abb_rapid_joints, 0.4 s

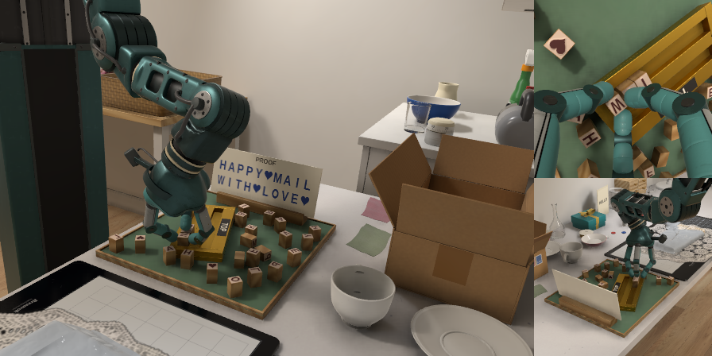R joints 4 22 62 -21 -111 -84, 399 -13 48, -28 36 -89, 40 89 23, 17, tips 0 -19 153, 9 5 148, -17 10 153. Torso joints 753. Base. Camera 923 -443 399, -60 72 -35, 75 65 8
MoveAbsJ [4.5,21.6,62.1,-21.0,-111.0,-84.1], vmax, fine, tool0;
g_MoveTo 16.7;
Set_thumb [0.0,-19.2,152.5];
Set_index [9.3,5.3,148.2];
Set_middle [-17.4,10.0,152.6];
Set_torso [752.8];
Set_base [0.0,0.0,0.0];

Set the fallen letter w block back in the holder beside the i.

MoveAbsJ [3.5,20.4,66.6,-22.0,-113.3,-84.6], vmax, fine, tool0;
g_MoveTo 29.1;
Set_thumb [0.0,-25.7,152.6];
Set_index [19.0,11.1,151.2];
Set_middle [-22.4,12.6,152.6];
Set_base [0.2,0.0,0.0];
